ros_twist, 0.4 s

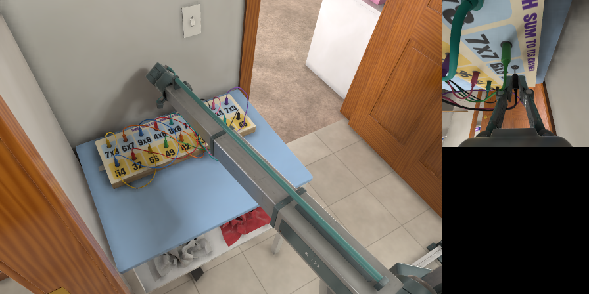R 655 -719 83, -49 -29 -82, 51 -86 0, 12. Base. Camera 378 222 1030, 11 -62 -78, -98 -20 2

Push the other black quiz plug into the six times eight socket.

twist: {linear: {x: 0.000, y: 0.000, z: -0.035}, angular: {x: 0.00, y: 0.00, z: 0.00}}
gripper: {position: 0.000}
cmd_vel: {linear: {x: 0.000, y: 0.000}, angular: {z: 0.000}}
